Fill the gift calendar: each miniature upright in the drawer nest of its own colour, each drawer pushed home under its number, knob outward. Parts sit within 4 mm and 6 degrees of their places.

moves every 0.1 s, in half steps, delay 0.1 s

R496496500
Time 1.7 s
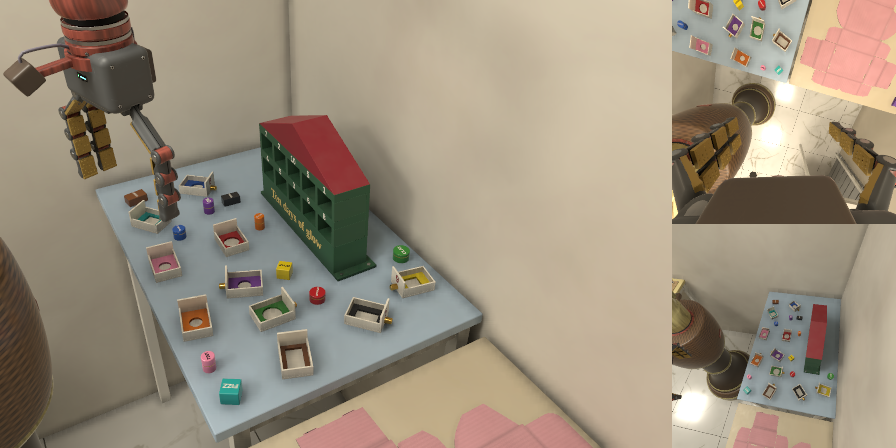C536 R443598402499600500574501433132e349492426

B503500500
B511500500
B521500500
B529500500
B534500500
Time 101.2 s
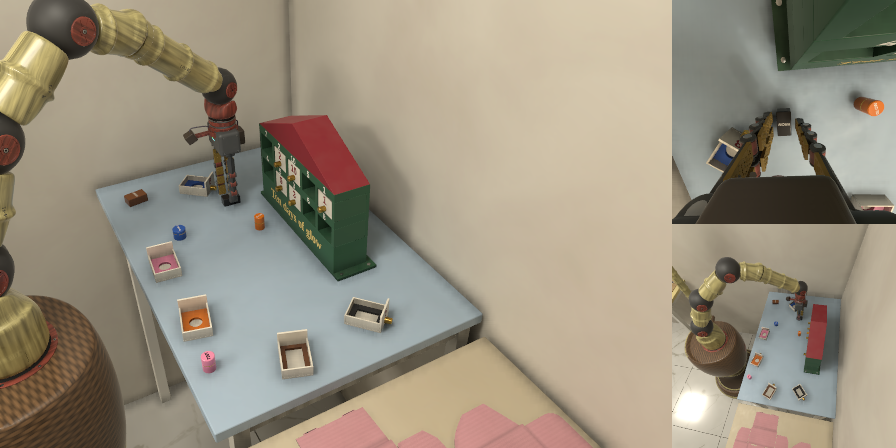C536 R438711579500600500546500411036e389583506

hold
hold
hold
hold
R501496498500500500496
Re508498509
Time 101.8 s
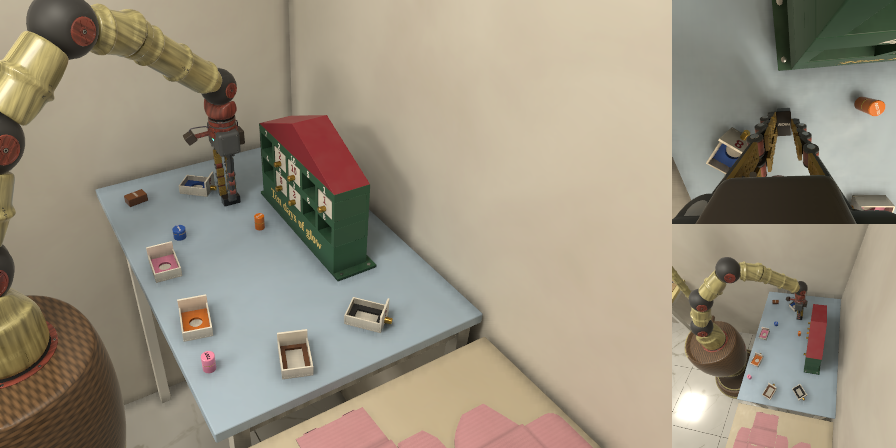C536 R438711579500600500546500411024e389584506

hold
hold
hold
R507484483500496500500
R516468468500488500500
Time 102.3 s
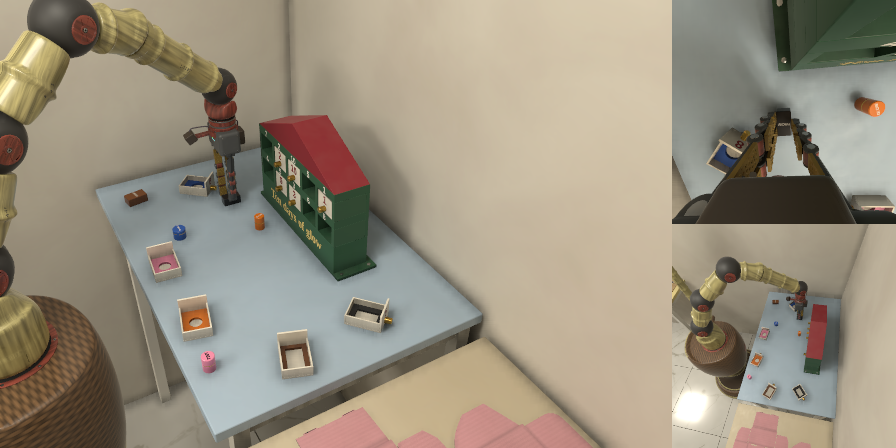C536 R438711579500600500546500411024e390583506

R531442442502476501500
R544426419500466500500
R554428402500452500500
R560444394498440499500
R564468391498434499500
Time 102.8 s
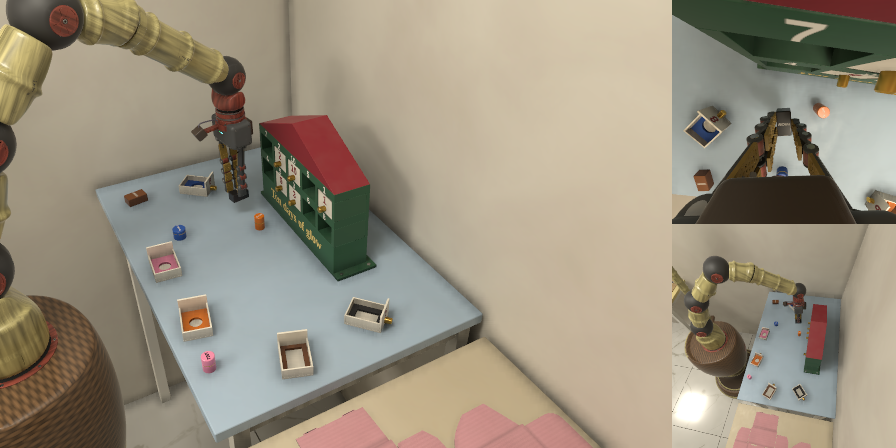C536 R449696559500600501572501431024e389573489

R565486390497430498500
R565496390497426498500
R565498390498426499500
R567498391498426499500
R568498389497428498500
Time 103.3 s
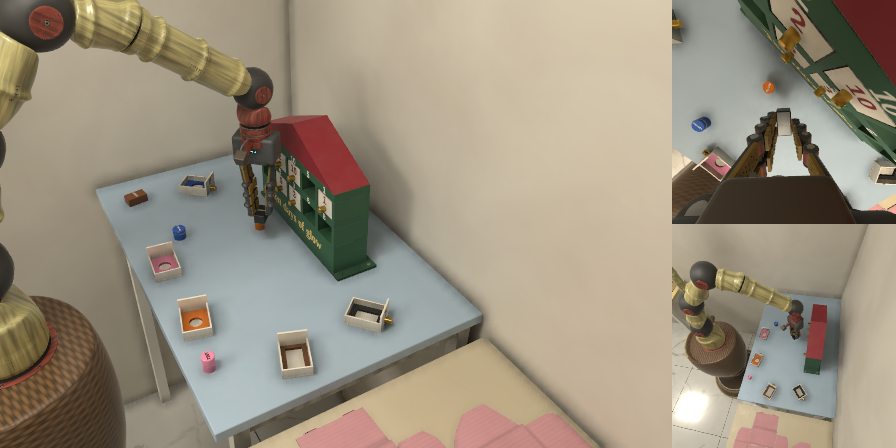C536 R466693530500600501600501490024e393570476

R568498392497428498500
R571498395498426499500
R573500396498426499500
R576500398497426498500
R579498402498428496500
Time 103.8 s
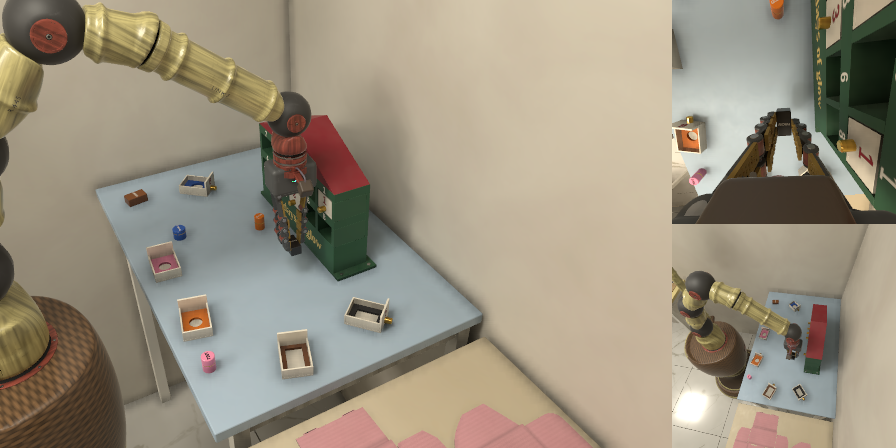C536 R483693505499600501587500550024e400572469

R583496407499432497500
R589498412498440499500
R591502421497450498500
R586514438498462496500
R575522457499474497500
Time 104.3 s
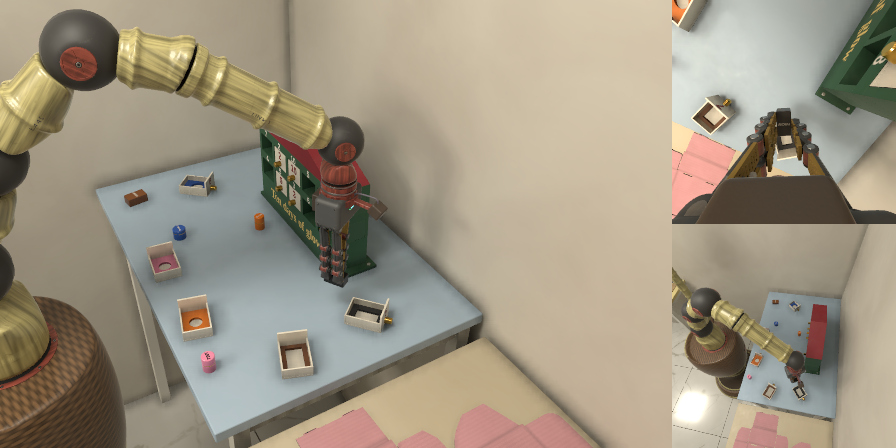C536 R507693481499600500545500590024e415579461

R555522476499486497500
R534518489
R514508496
hold
hold
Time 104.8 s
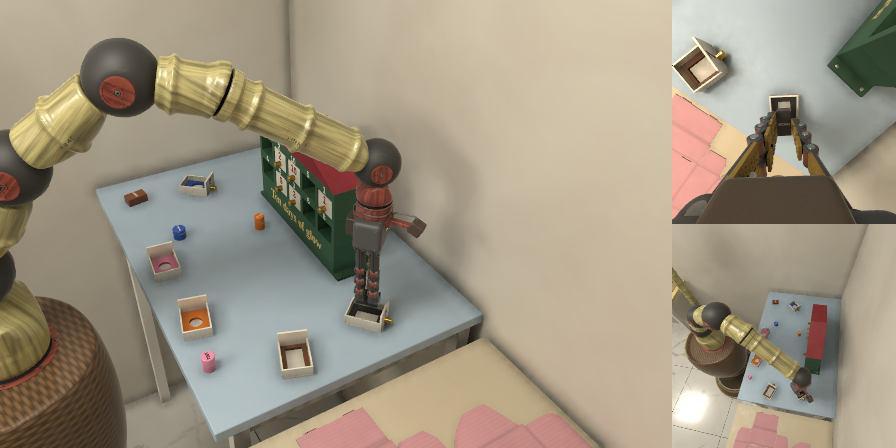C536 R520699474500600500533500594024e425586459

R497498501
hold
hold
hold
hold
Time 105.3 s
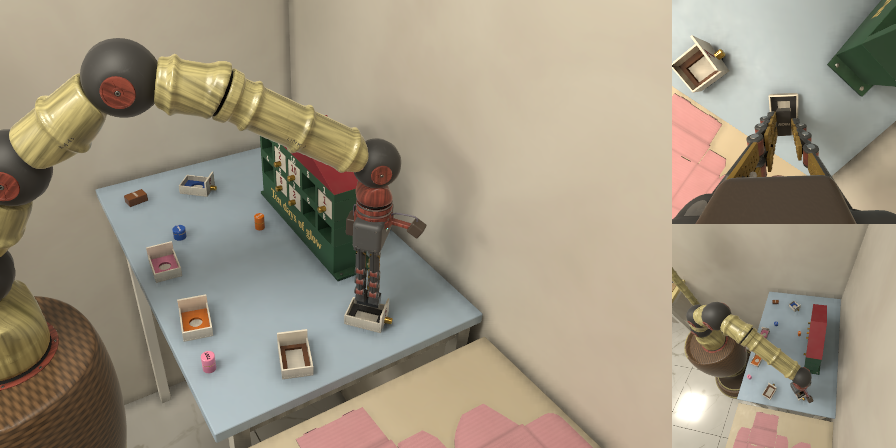C536 R520699474500600500533500594024e425586460

hold
hold
R495494502
hold
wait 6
R496508500
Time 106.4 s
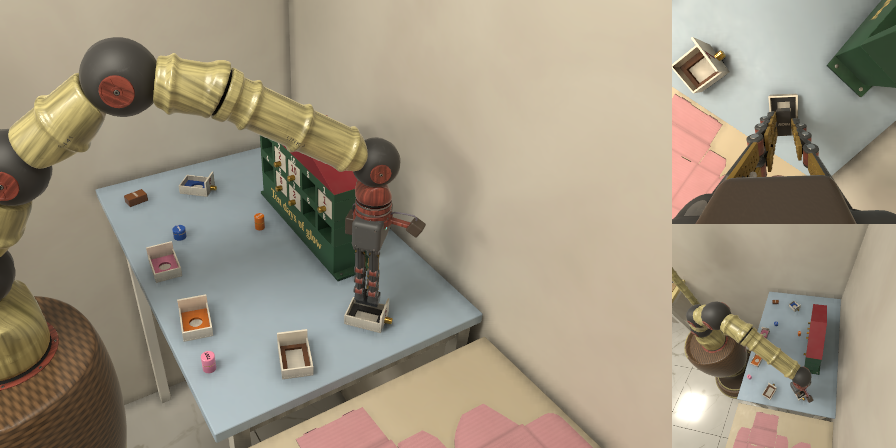C536 R520699475500600500533500594024e425586460

R496522500
R496536500500502500500
R497540501
R497532501
R497518501
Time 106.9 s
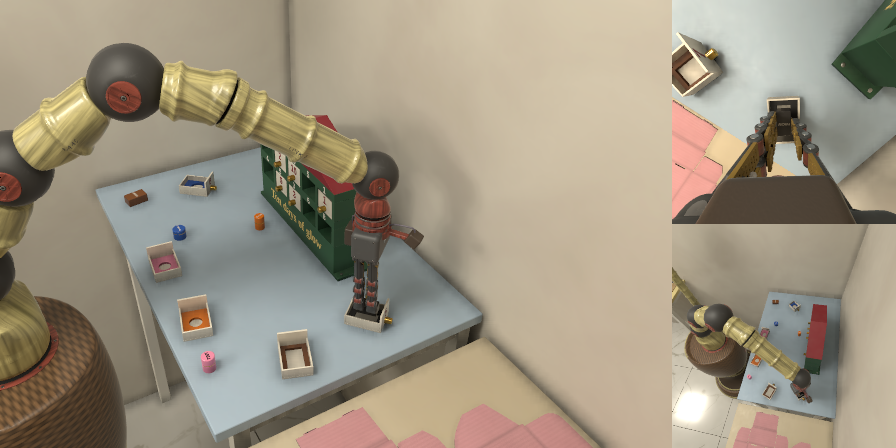C536 R520708475500600500534500594024e428589460

hold
R496498500
hold
hold
hold
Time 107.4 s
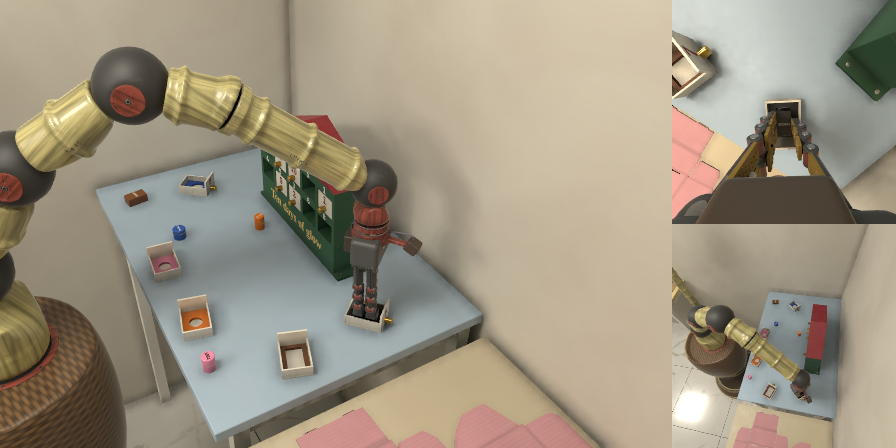C536 R520709475500600500534500594024e428590460

R498496499500500500540
R498496499500500500540
R497496501500500500540
R497496501500500500540
R497496501500500500540
R497496498500500500538
hold
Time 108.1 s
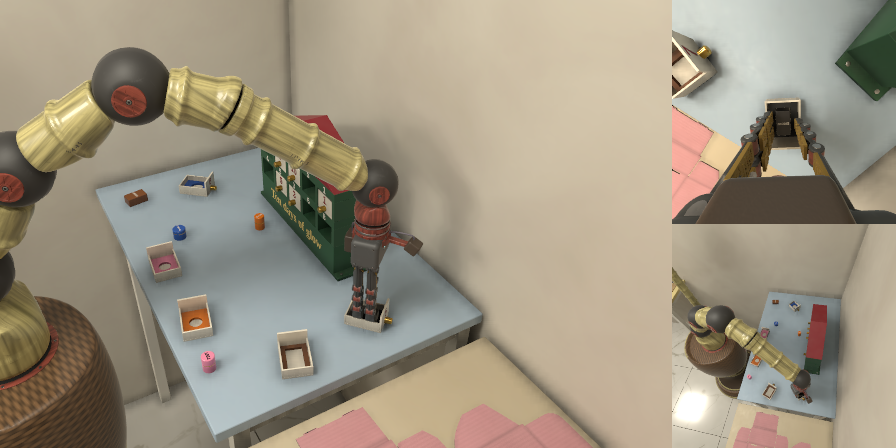C536 R520709475500600500534500594043e428590460

hold
R497496501
hold
hold
hold
R506500497503500506500
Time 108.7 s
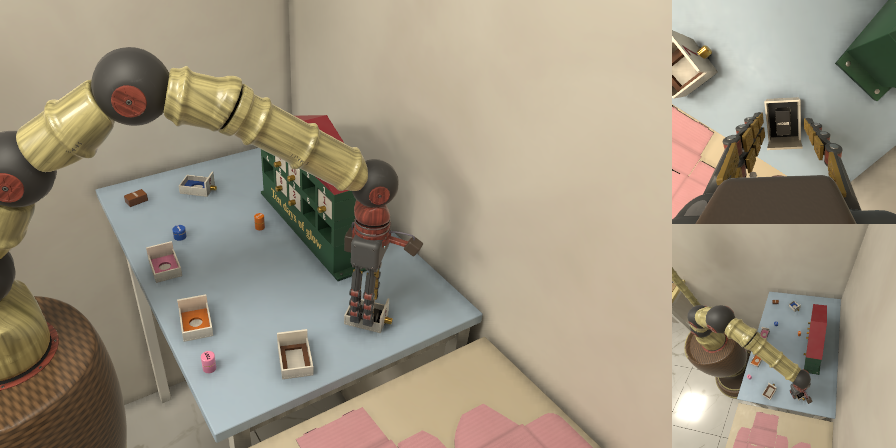C536 R520709475500600500534500594065e428590460

R516504493506500515500
R528512488509498526500
R535514487511498529500
R529512489509498526500
R517506491506500517488
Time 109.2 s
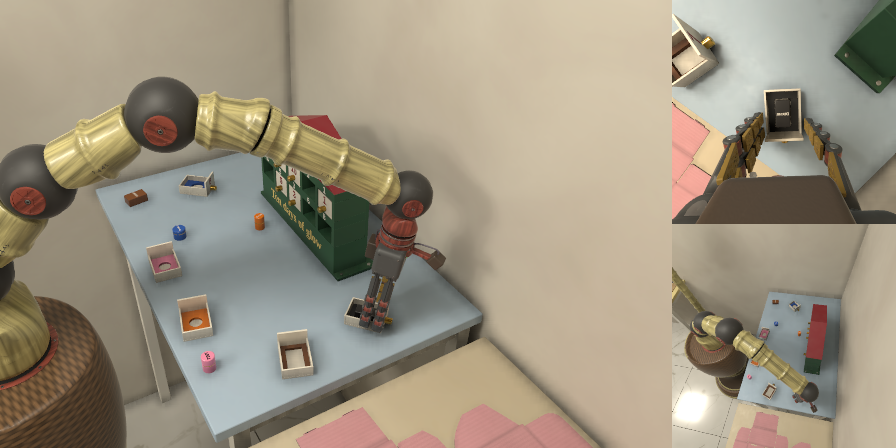C536 R526712473483598506533500594065e441603458

R504498498
R498496499502500501500
R496496500
hold
hold
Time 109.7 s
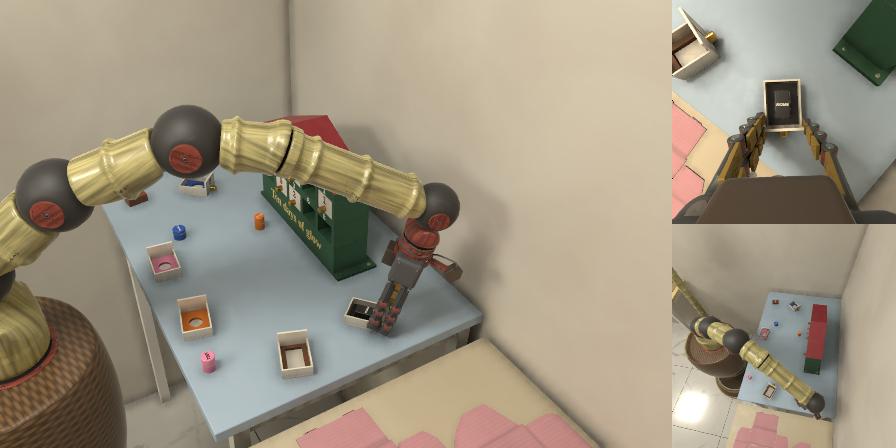C536 R528713472475597509533500594057e446610457

hold
R498500499500500500496
hold
hold
R492488502498508499500
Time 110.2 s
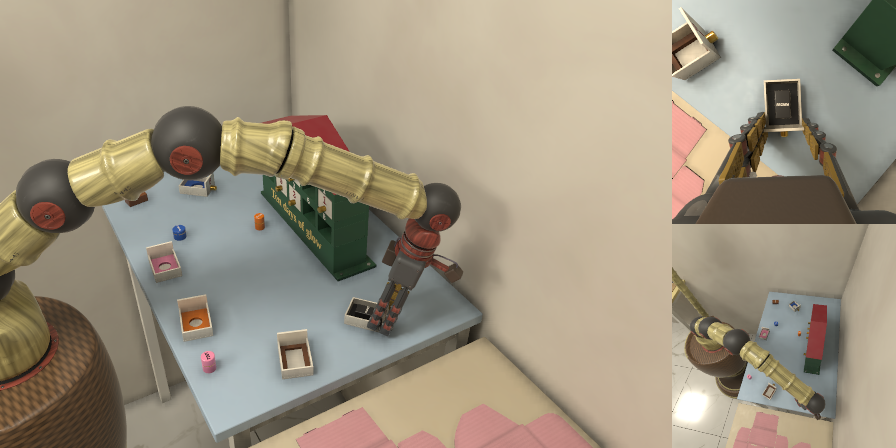C536 R528713472475596509533500594056e447611457

R485472506498520499500
R464446514501540498500
R443424523501556498500
R420414531500570500500
R405414538502578501500
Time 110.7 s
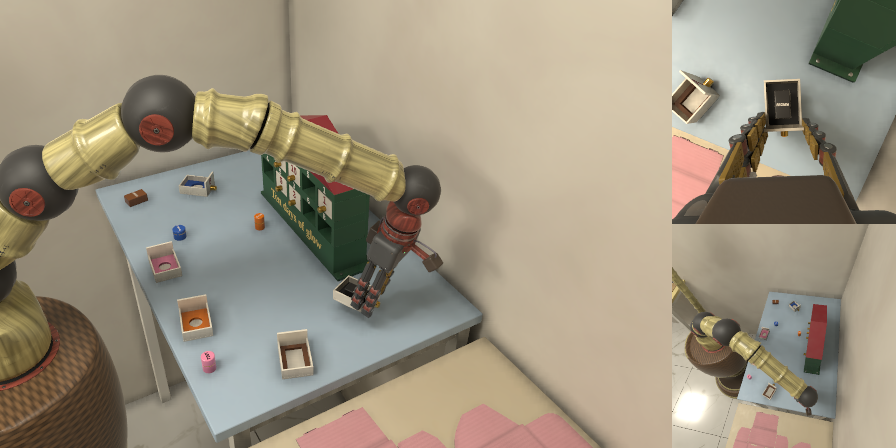C536 R517699477482597518569500573055e432592456

R395414539502584501500
R388414540501586503500
R387418542500586504500
R389426545501586503500
R397448559501586503500
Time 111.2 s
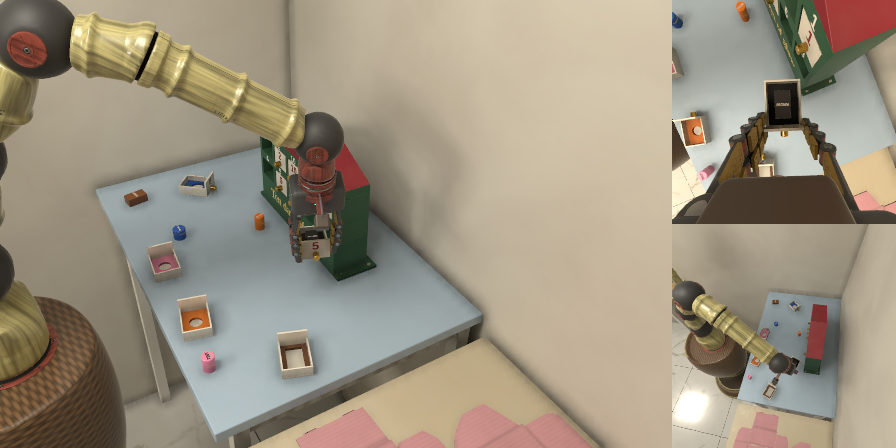C536 R491680486499597525600499508055e402570455

R408470572501584503500
R433486582501578503500
R454494584503572502500
R467496582503568502500
R474496577502566501500
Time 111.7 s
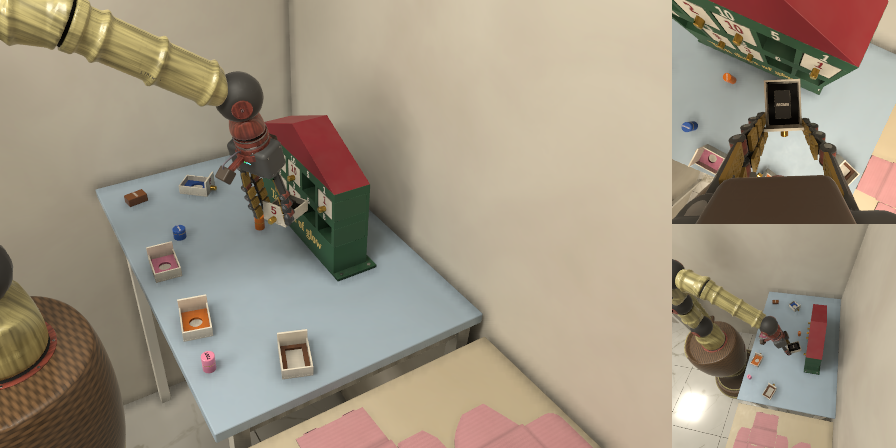C536 R472675509517597518575499434055e374561458

R482494564502556501500
R490496545503540499500
R495494525504522500500
R498496508502508501500
R499496497502502501500
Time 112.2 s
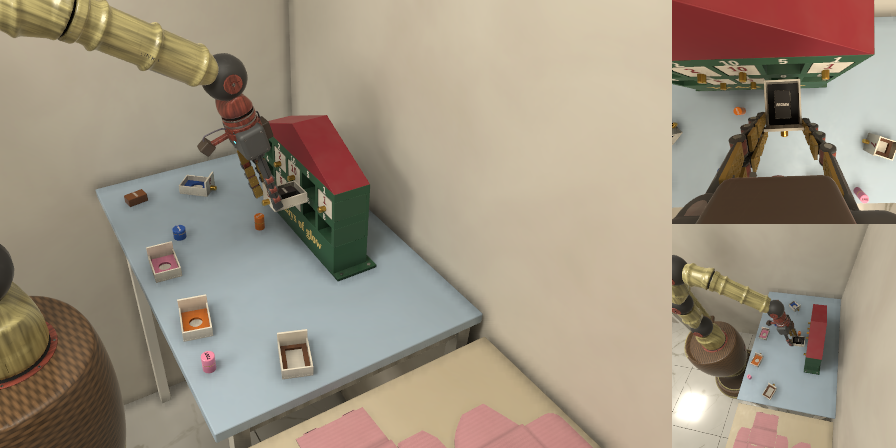C536 R469675520522597513550500413055e374561462

hold
hold
hold
hold
hold
hold
R499498497
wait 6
R501496498
R503496499
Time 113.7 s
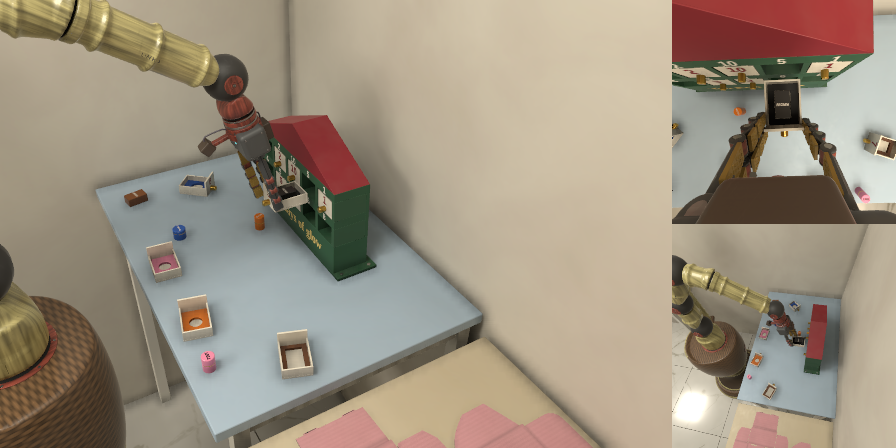C536 R470675520522597513550500413055e374561462

R512496507498502499500
R523496513
R535498520
R543498522
R541500521
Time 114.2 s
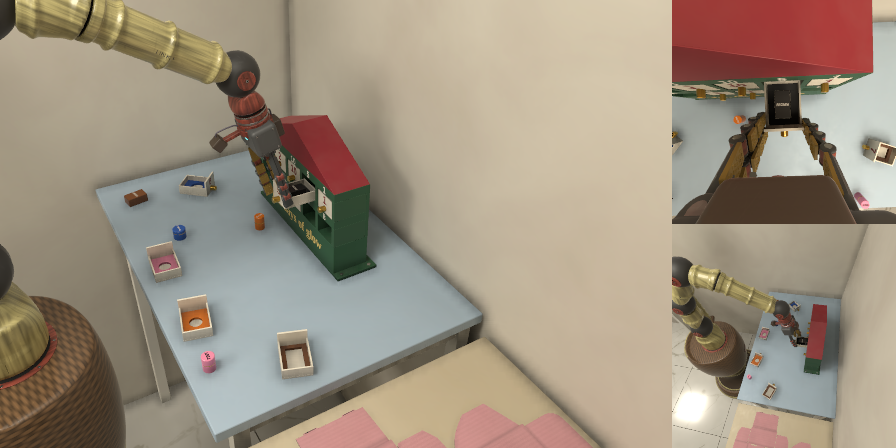C536 R477675524522597512549499413055e381563466

R534500517
R523500513
R512500507
R503500502
hold
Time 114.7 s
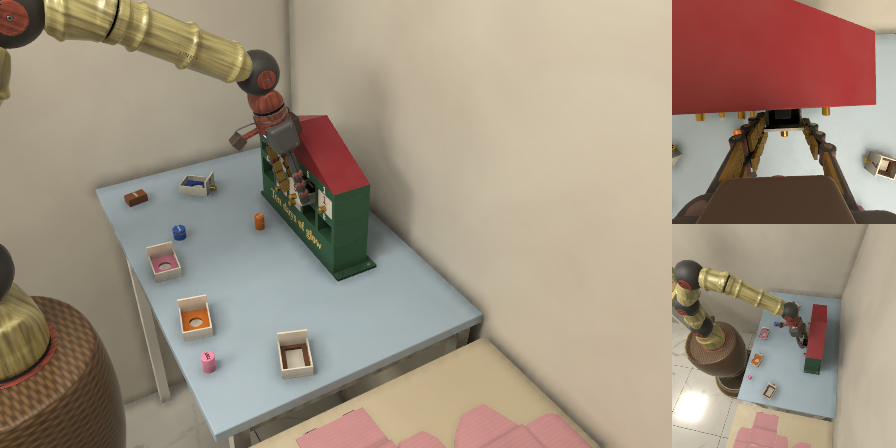C536 R483676527522597512549500413055e386566469

R498496499
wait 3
R498496499500500500510
R500496500500500500508
hold
hold
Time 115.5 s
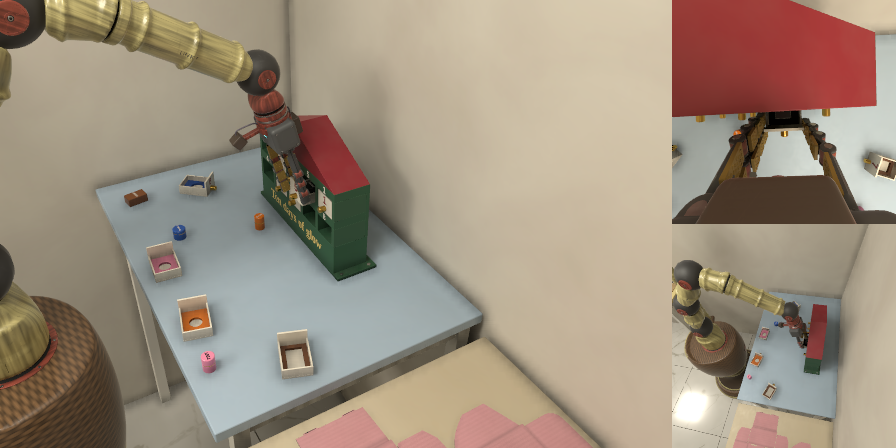C536 R483676528522597512549499413055e386566469

hold
R496496495
R487494490
R476492486
R465490480
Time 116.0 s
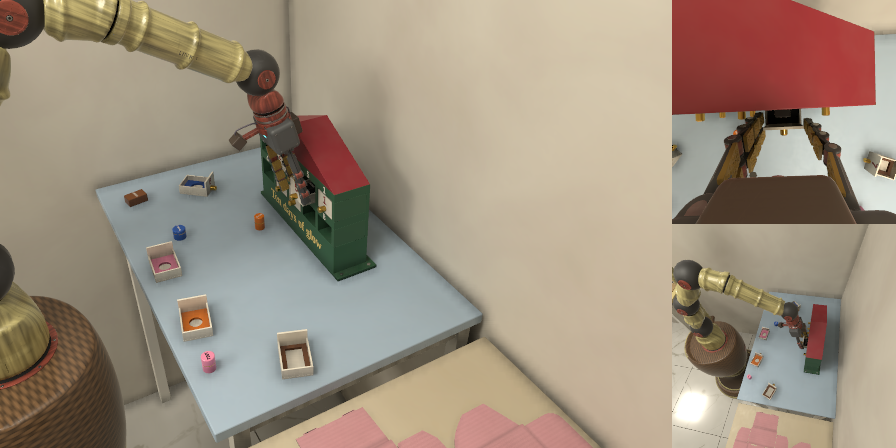C536 R482676527522597512549500413064e384565468

R463492477
R480492475503498499500
R499494474
R515496478
R524498486
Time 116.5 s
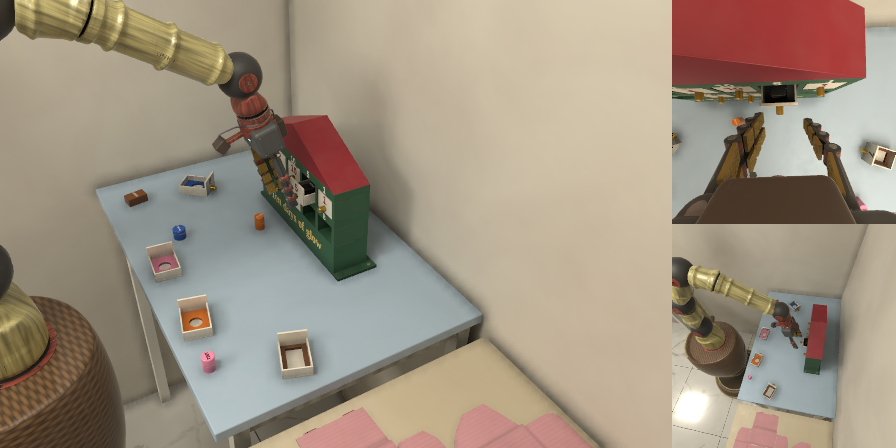C536 R477675520523596514550500413064e380563464

R529498498
R531496511
R529496514
R521496512
R512496507
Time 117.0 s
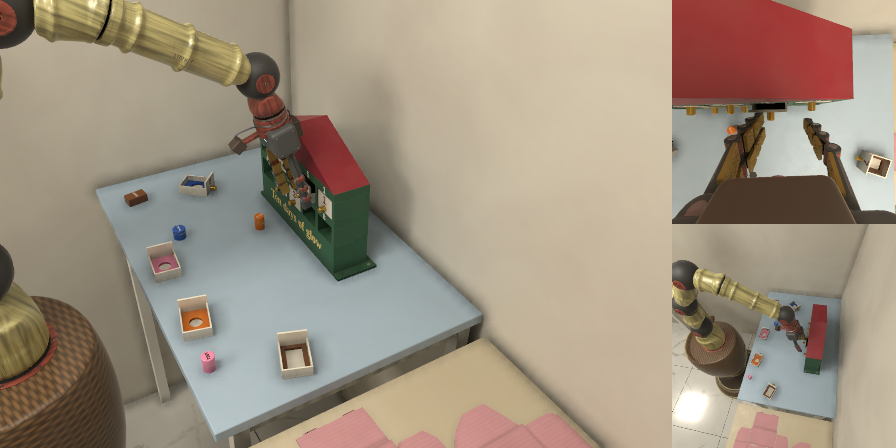C536 R485675522522597513550500413064e386565467

R507496504
R503498502
hold
hold
hold
hold
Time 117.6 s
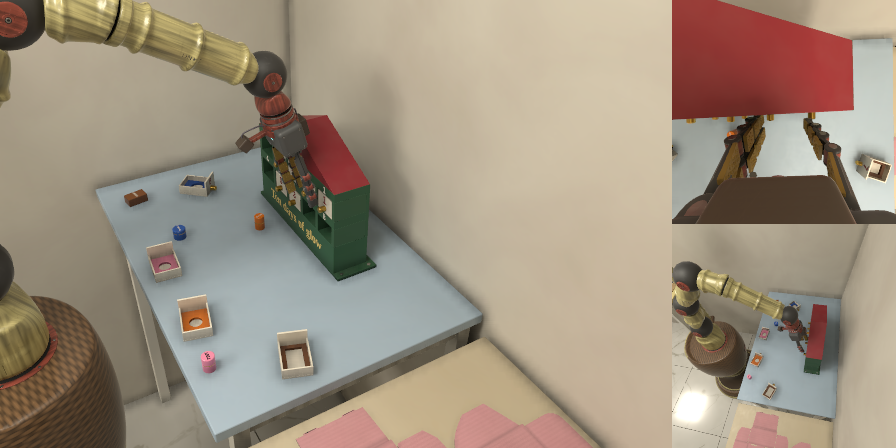C536 R487675523522597513550500413064e387566467

R487496490500504500474
R475496479499510502500
R457496455498518503500
R444496432497528505500
R440496411496542507500
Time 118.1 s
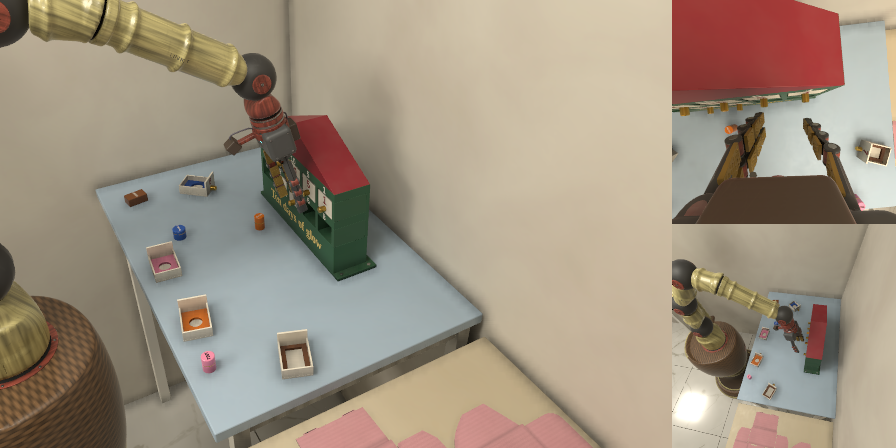C536 R479675514522597509538500407056e379563463

R443498398497552510500
R447508392499560511500
R450520389498566512500
R453536388499566513500
R457548386501566514500
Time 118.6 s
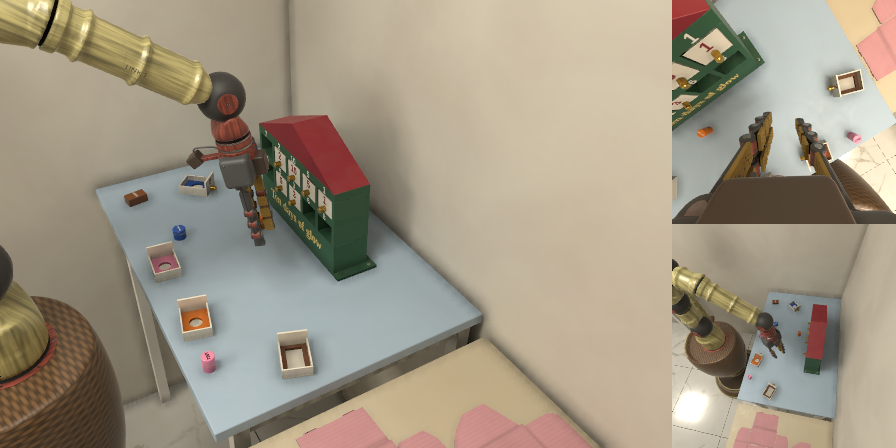C536 R466678489516599499489501401038e370560455

R456560383502566513500
R456566383503566511500
R453562384503564511500
R453554388504560509500
R455544401503552506500
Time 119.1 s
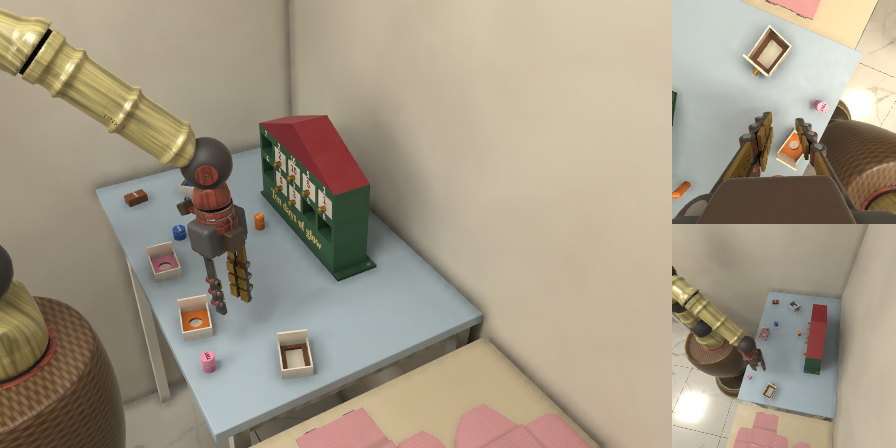C536 R453696455503600499431501428038e369561449

R460534420502540505500
R469520446501526503500
R479512468499516502500
R490504485499508502500
hold
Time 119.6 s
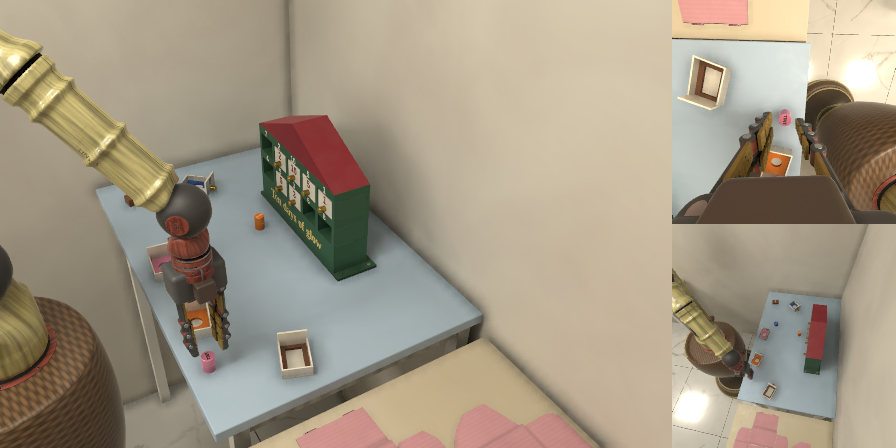C536 R446702442500600501416500445038e369562447

hold
hold
hold
R496506500
R495516502
R496528502
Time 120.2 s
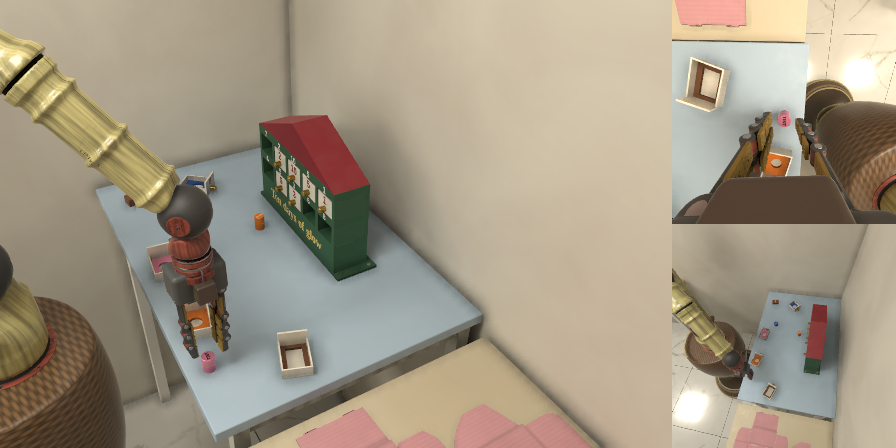C536 R446703442500600500416500445038e371562447

R496530502
R496524502
R497512501501500498484
R498504499
hold
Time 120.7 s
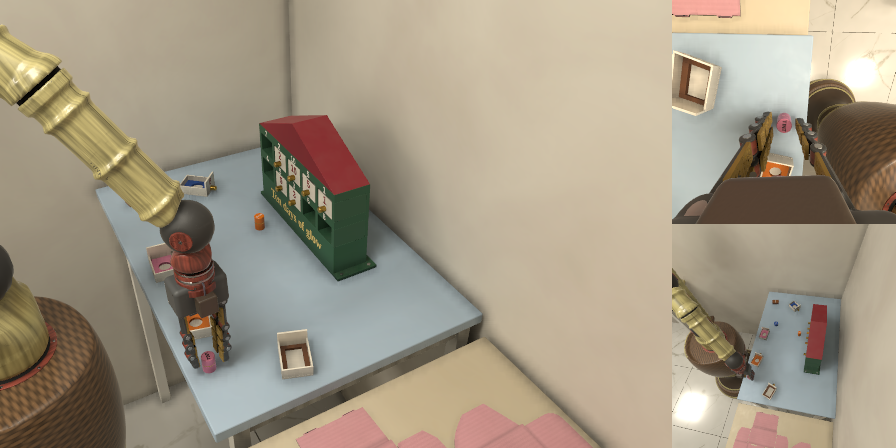C536 R446709443500600500416500445038e375564446

R497498501
R497498501
hold
hold
hold
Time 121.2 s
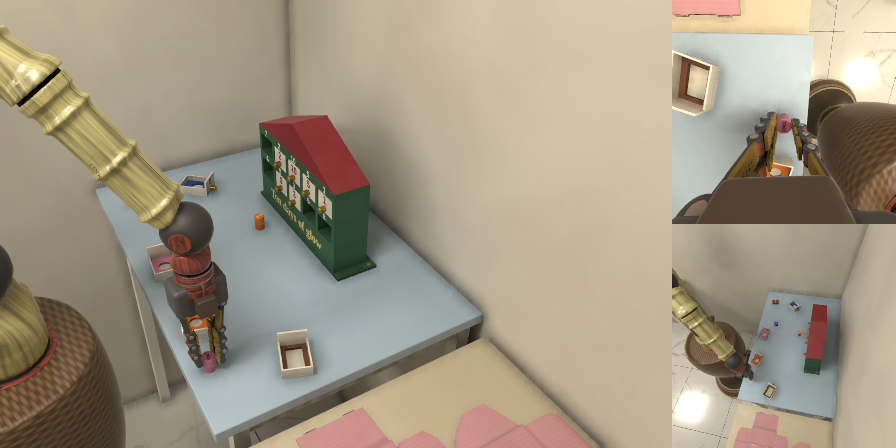C536 R446710443500600501416500445024e375564446

R498498499500500500496
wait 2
R491484511
R486470529498502499500
R475448557
R464434580502504501500
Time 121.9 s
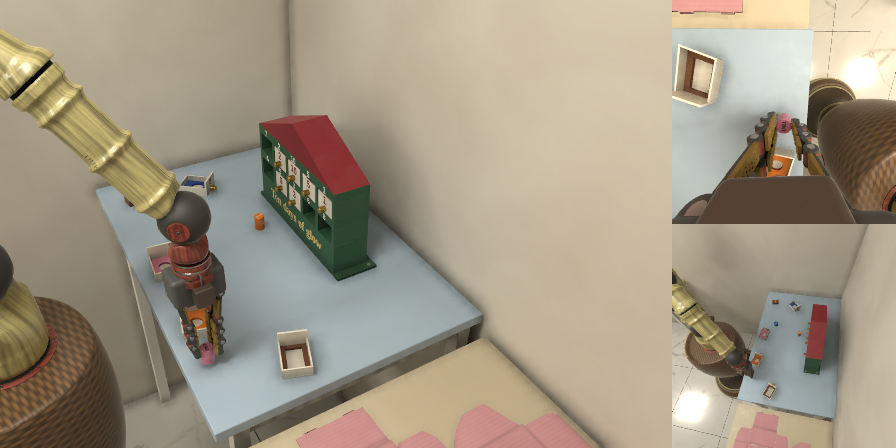C536 R443704449501600499416500446023e368562448

R454442598502506501500
R449460607503506502500
R445480609503506502500
R444492611503508502500
R441498609503508502500
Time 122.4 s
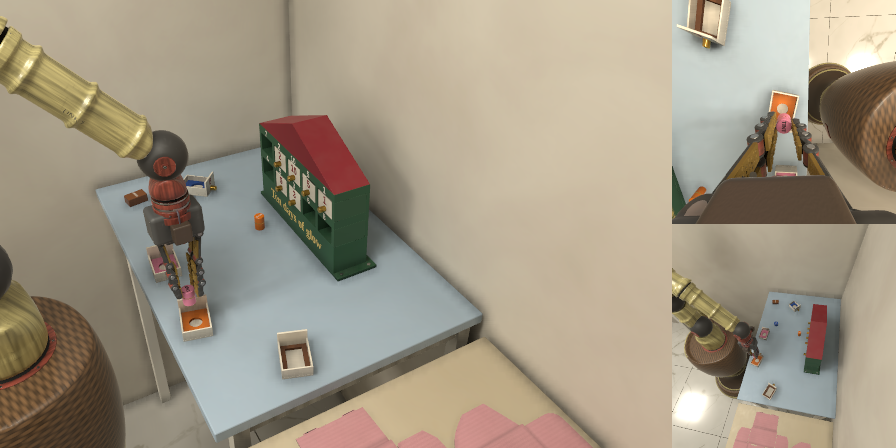C536 R430695477501600498413500451023e354560449

R439498608505508503500
R438498605505508503500
R439498603505508503500
R446500591505506503500
R456502574
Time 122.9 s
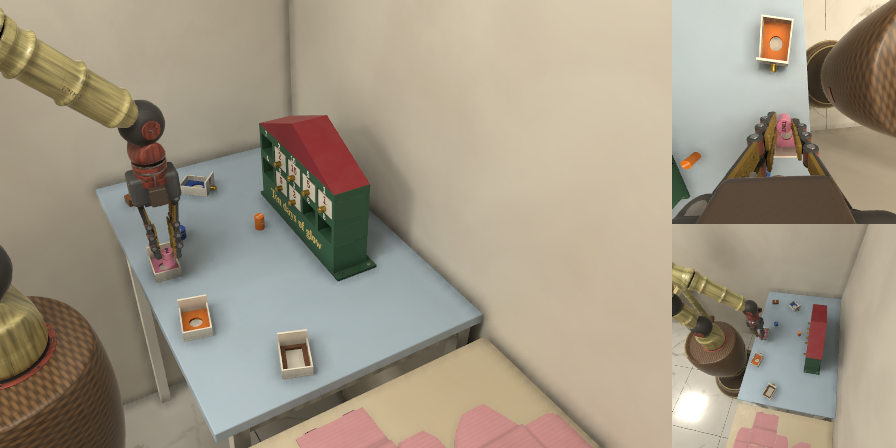C536 R415695505501600499410501457023e355560451

R469508551503502502500
R481510529
R491508511
hold
R501498498502502501500
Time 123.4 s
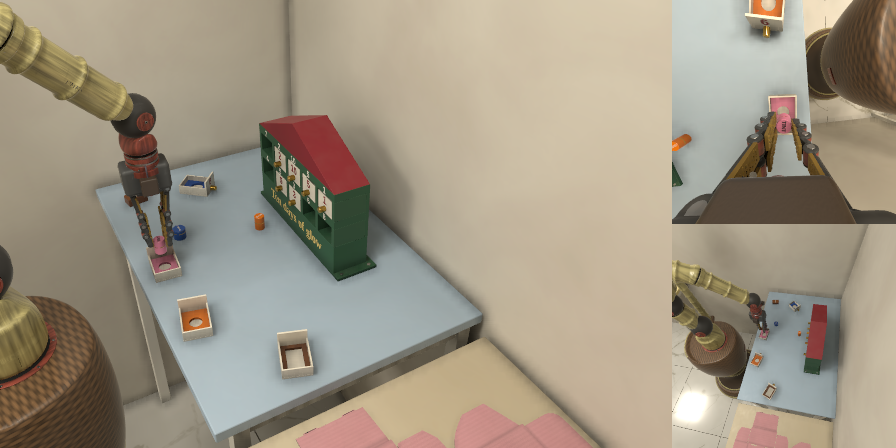C536 R410698513500600500409500458023e357560454

hold
hold
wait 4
R500498496
hold
hold
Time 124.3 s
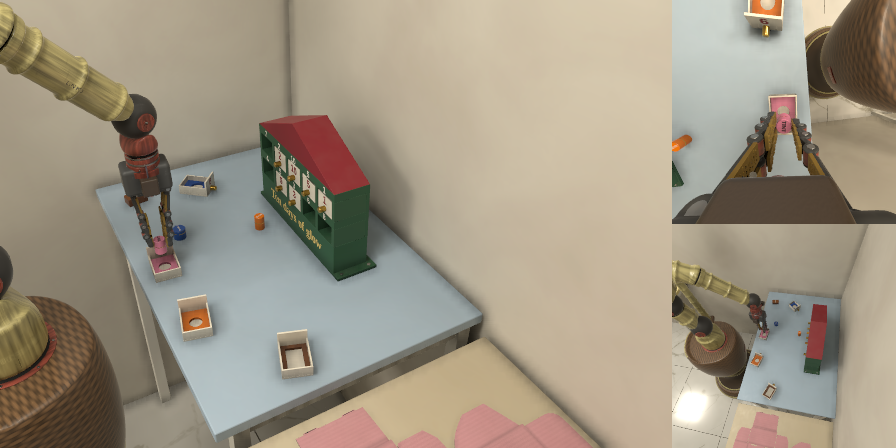C536 R410698513500600500409500459023e357560454

R501496498
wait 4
R499506497
R501514498
R502526497
R502534497
